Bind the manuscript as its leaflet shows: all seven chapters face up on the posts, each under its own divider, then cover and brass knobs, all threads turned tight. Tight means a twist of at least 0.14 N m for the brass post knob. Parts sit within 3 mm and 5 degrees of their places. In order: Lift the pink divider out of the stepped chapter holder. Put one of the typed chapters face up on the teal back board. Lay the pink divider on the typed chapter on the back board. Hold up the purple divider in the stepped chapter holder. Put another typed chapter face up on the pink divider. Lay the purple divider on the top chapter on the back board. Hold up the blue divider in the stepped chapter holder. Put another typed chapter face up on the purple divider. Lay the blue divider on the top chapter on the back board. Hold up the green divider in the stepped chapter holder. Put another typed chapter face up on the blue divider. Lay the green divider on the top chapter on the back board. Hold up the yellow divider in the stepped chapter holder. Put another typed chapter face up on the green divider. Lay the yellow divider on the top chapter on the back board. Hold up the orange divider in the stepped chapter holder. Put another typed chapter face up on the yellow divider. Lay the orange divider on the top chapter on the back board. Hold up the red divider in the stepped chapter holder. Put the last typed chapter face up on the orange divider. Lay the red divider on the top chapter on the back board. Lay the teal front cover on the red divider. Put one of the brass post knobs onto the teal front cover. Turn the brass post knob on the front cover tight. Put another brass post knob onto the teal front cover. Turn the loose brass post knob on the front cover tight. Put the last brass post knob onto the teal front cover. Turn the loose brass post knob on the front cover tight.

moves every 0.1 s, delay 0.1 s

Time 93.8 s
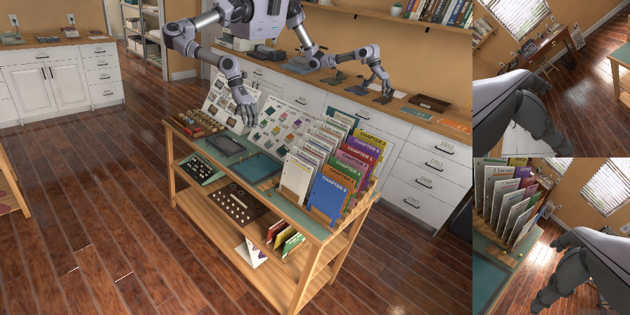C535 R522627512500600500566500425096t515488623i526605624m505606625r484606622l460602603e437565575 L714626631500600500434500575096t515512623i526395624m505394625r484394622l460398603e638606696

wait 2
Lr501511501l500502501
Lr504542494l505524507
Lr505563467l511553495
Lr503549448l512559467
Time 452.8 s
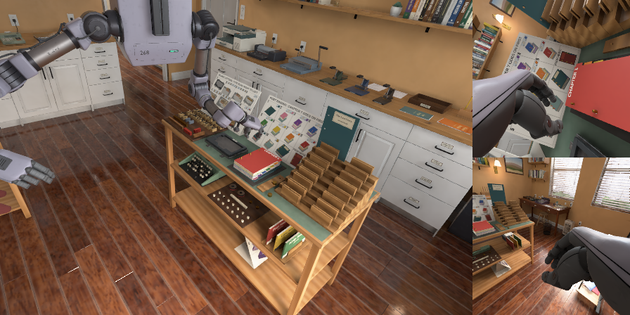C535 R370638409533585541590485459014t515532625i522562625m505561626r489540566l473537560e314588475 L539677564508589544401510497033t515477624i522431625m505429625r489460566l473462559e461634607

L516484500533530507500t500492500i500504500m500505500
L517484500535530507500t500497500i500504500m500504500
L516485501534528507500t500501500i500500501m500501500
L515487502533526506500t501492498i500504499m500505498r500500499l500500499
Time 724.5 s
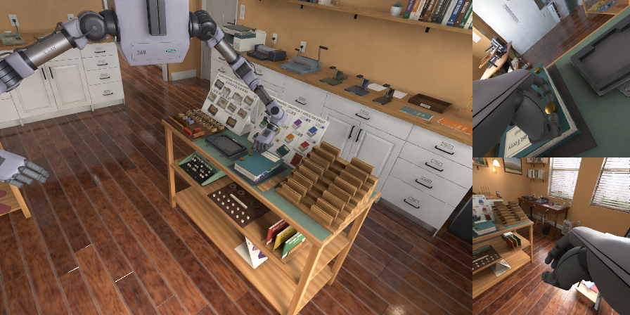C535 R365638410533585541590485458014t515532625i522562625m505561626r489540566l473537560e310588476 L551703566500600499571501570010t517471609i522438610m505455563r488458556l472461551e519609622

Lt499506501i501494499m500501504r500501503l500501503
Lt499505499m500502507r500501505l500501504
L500501500501500500500t499501500i500498500m500502507r500501505l500502505
Lt499500499i500499500m500500506r500501505l500501505
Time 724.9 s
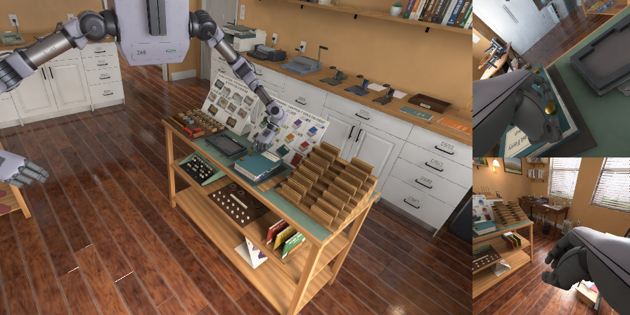C535 R365638410533585541590485458014t515532625i522562625m505561626r489540566l473537560e310588476 L551703566500600499572501570017t516476609i523432609m505456567r488459559l473462553e519609622

L500500500501485500500t499501500i500498500m500499504r500501505l500500504
L500499500501462500500m500499503
L499499502501451500500t500501500m500500502
L500499502500454500500l500500501
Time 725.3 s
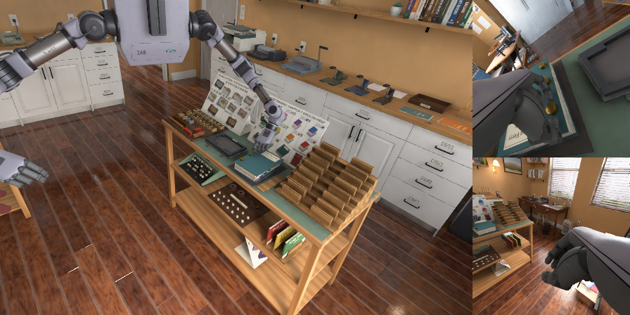C535 R365638410533585541590485458014t515532625i522562625m505561626r489540566l473537560e310588476 L551703566500600501552500585019t515477608i523430609m505456573r489460565l473462559e518606627

L500500501499459499500
L500500500499462499500
L499500500499465499500
L499500499499467499500
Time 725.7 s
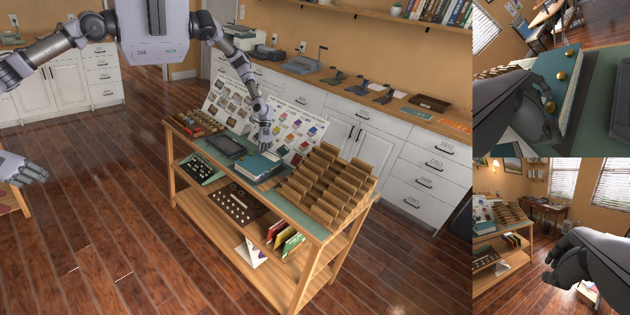C535 R365638410533585541590485458014t515532625i522562625m505561626r489540566l473537560e310588476 L551703567499600501493499600019t515477608i523430609m505457574r489460566l473462559e512601637

L499500499499467499500
L499500500499467499500
L499500500500466499500
L499500500500466499500
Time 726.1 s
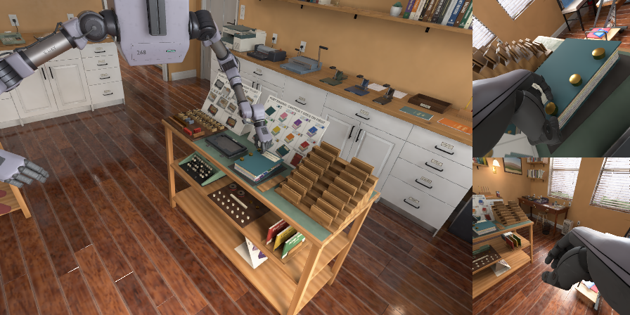C535 R365638410533585541590485458014t515532625i522562625m505561626r489540566l473537560e310588476 L551703567499600500448499586019t515477608i523430609m505457574r489460566l473462560e498608640

L499500499500461499500
L500501500500452499500
L500501500500443499500
L499500500500442499500
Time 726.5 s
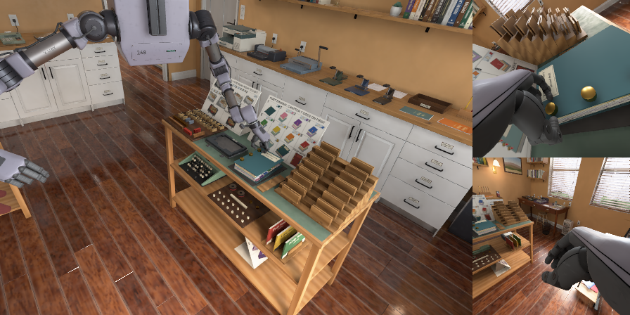C535 R365638410533585541590485458014t515532625i522562625m505561626r489540566l473537560e310588476 L551703567499600500410499543019t515477608i523430609m505457574r489460566l473462560e486617636

L499500500501441499500t500498500i500503500
L499500500501439499500t501496499i500504499l500500499
L499501498501443500500t500499500i500501500l500501500
L499501499501451500500t500498500i500502500l500501500
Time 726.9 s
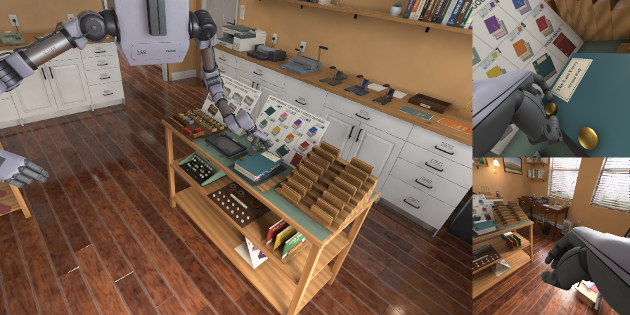C535 R365638410533585541590485458014t515532625i522562625m505561626r489540566l473537560e310588476 L550703568500600499404499471017t515476608i523431609m505457574r489460566l473462560e478629619

L499501500502461501500t500493498i499507497m500500497r500500498l500499498
L499501500501472501500t499500500i500500501m500500501r500500501l500499500
L500500499501482501500t500497499i500503499m500500499r500500499
L500500500501491500500t501490497i499510496m500500498r500500498l500500499
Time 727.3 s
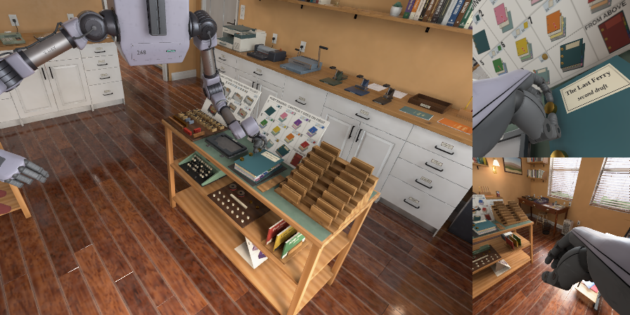C535 R365638410533585541590485458014t515532625i522562625m505561626r489540566l473537560e310588476 L550704567500600499442500419010t516471607i522437608m505457573r489460565l473462558e481635604

L500500500501497500500t503481492i499518490r500500497l500500497
Lt503481492i499517491m500500497r500500497
Lt503480491i499518490m500500497r500500497l500500498
Lt503484493i499515492m500500497r500500497l500500498
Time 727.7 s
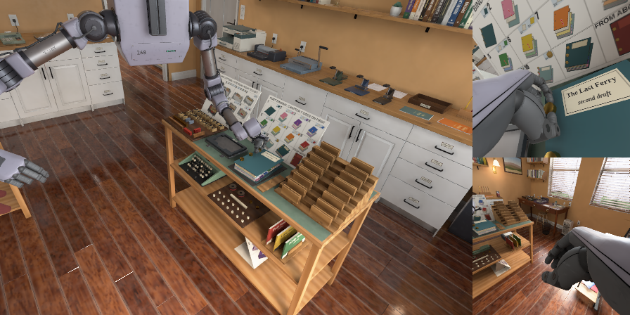C535 R365638410533585541590485458014t515532625i522562625m505561626r489540566l473537560e310588476 L550703567501600500452500412007t515469607i522439608m505457571r489460563l473462556e483635602

Lt502489496i499511495m500500497r500500497l500500498
L499501501500504500500t502486494i499514493m500500497r500499497l500499498
L499501501500513500500t503484492i499516491m500500497r500499497l500499498
L499501501500521501500t503482491i499517490m500500497l500499498
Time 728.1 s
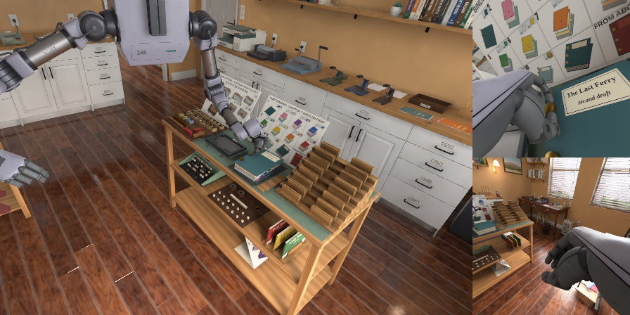C535 R365638410533585541590485458014t515532625i522562625m505561626r489540566l473537560e310588476 L550703567501600500450500413006t515469608i522439609m505457566r488459559l473462554e482635603

L500501500499524501500t502481490i498518489m500499498r500499498l500499498
L500501500499525500500m500499498
L500501500499525500500m500499499r500498499l500499499
L500500500500492500500
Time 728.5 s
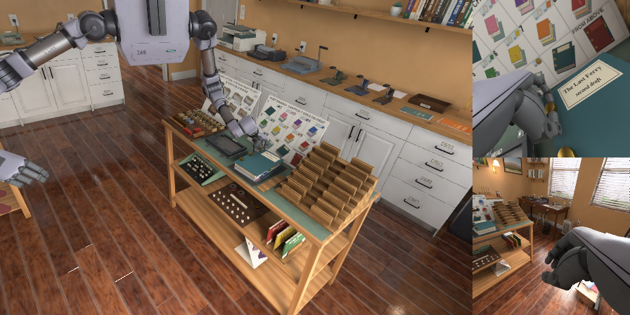C535 R365638410533585541590485458014t515532625i522562625m505561626r489540566l473537560e310588476 L550703567500600500426500433007t518469608i522438609m505456563r488458556l472460551e479633610

hold
hold
hold
hold
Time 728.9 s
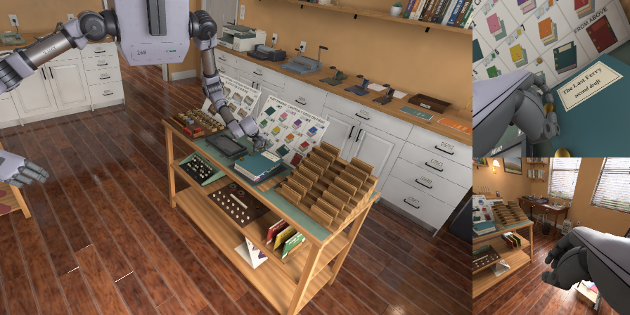C535 R365638410533585541590485458014t515532625i522562625m505561626r489540566l473537560e310588476 L550703567500600500432500427007t515469608i522439609m505455563r488457555l472460551e480634608

L499500501500505501500
L499500501500509501500
L499500500500510500500
L499500500500510500500
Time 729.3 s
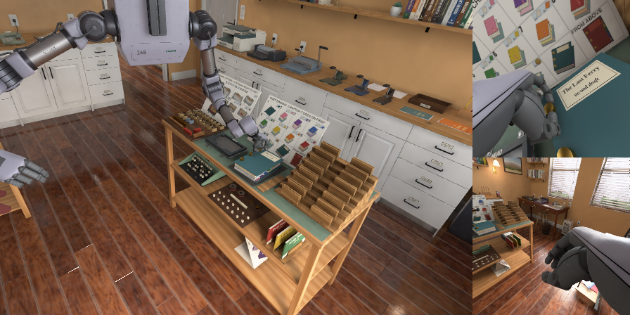C535 R365638410533585541590485458014t515532625i522562625m505561626r489540566l473537560e310588476 L550703567499600500427500431007t516469608i522438609m505455563r488457555l472460551e479633609

L499500500499510500500
L500500500499510500500
L500500500500500500500
hold
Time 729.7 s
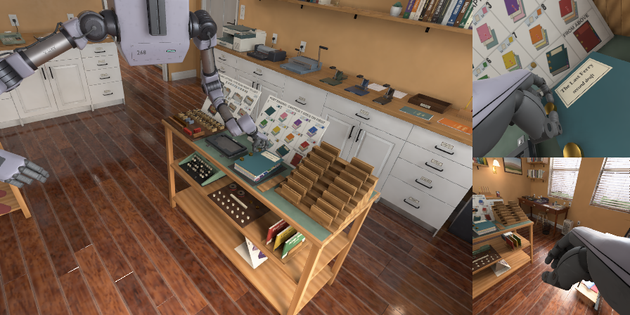C535 R365638410533585541590485458014t515532625i522562625m505561626r489540566l473537560e310588476 L550703567500600500419500441007t519469608i522438609m505455563r488457555l472460551e478632612

hold
hold
hold
L499500500500501500500
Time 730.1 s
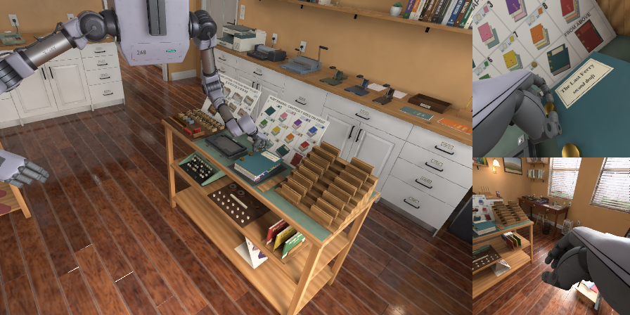C535 R365638410533585541590485458014t515532625i522562625m505561626r489540566l473537560e310588476 L550703567500600501421500438007t518469608i522438609m505455563r488457555l472460551e478633611

L499500500499505500500t499481490
L499500500499508500500
L499500501499510500500
L499500502500510500500t504480490i499516491
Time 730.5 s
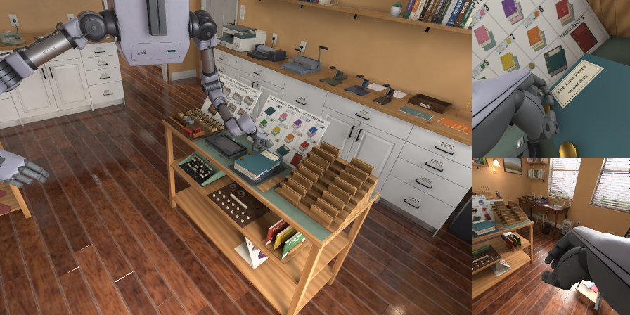C535 R365638410533585541590485458014t515532625i522562625m505561626r489540566l473537560e310588476 L550703567500600500418500443002t515466607i522444606m505455563r488457555l472460551e478632612

L501500503500510499500t503485494i499510497
L501500502500510499500i499510495
L502500503500510500500t503484493i499512493
L502500503501509500500t504483492i499513491
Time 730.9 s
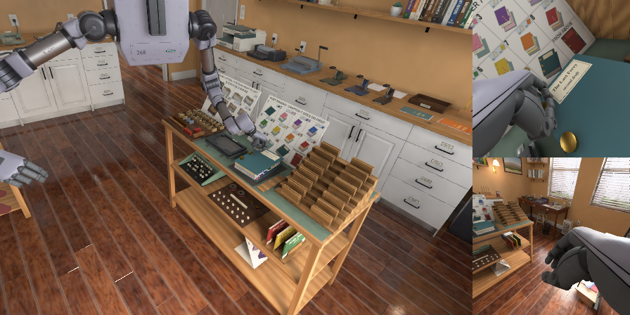C535 R365638410533585541590485458014t515532625i522562625m505561626r489540566l473537560e310588476 L549703566500600499410500456000t515459605i521451606m505455563r488457555l472460551e477631616

L502500503501506500500t504483491
Lt504482491i499514490
Lt504482490
hold
Lt504481490i499515489
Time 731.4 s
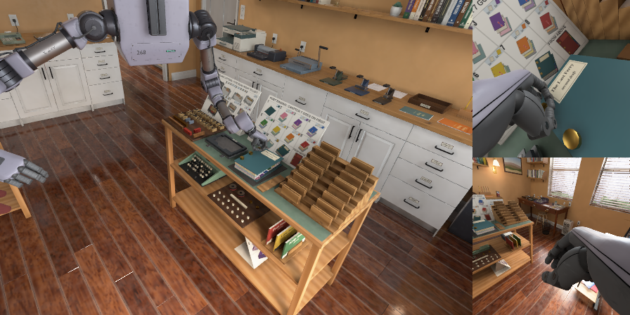C535 R365638410533585541590485458014t515532625i522562625m505561626r489540566l473537560e310588476 L549703566500600500407500463000t515459606i521452607m505455563r488457555l472460551e477630618

L501500501
Li499514488
L501500502t505481489i499515488
Li499514487
Lt505483489
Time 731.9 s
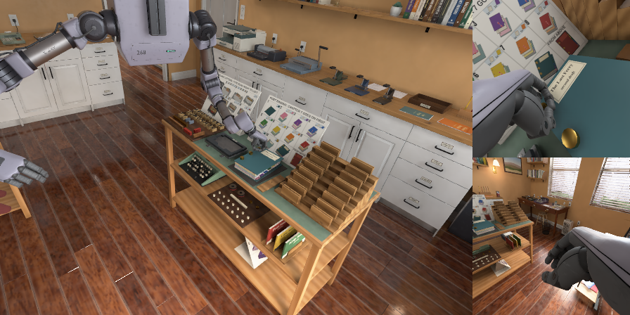C535 R365638410533585541590485458014t515532625i522562625m505561626r489540566l473537560e310588476 L549703566500600500407500463000t513457606i521452607m505455563r488457555l472460551e476630618

L501500501t504486491i499511490m500499498r500499499l500499498
Lt503491494i500506494m500499497r500499498
Lt502497498i500502498r500499498l500499498
L501499502t501502500i500497501m500499498r500499498l500499498
L500500501t501504501i500496502m500500501r500500501l500500501
